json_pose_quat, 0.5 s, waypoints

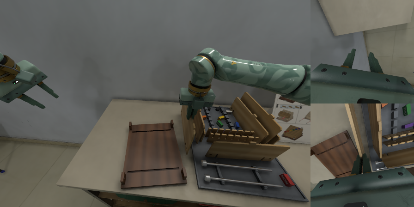R 520 -144 940, 0 0 -100, -10 -100 0, 5. L 507 379 1033, 34 0 -94, -81 50 -29, 40. Base. Head 0 39. Camera 207 0 1260, 78 0 -63, 0 -100 0
{"right": {"position": [0.520, -0.144, 0.940], "rotation": [0.001, -0.999, 0.048, -0.001], "gripper": 0.005}, "left": {"position": [0.507, 0.379, 1.033], "rotation": [0.150, -0.492, 0.853, -0.086], "gripper": 0.040}, "base": [0.000, 0.000, 0.000], "head": [0.002, 0.681]}

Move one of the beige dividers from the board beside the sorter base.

{"right": {"position": [0.521, -0.144, 0.928], "rotation": [0.000, -0.999, 0.048, -0.002], "gripper": 0.000}}
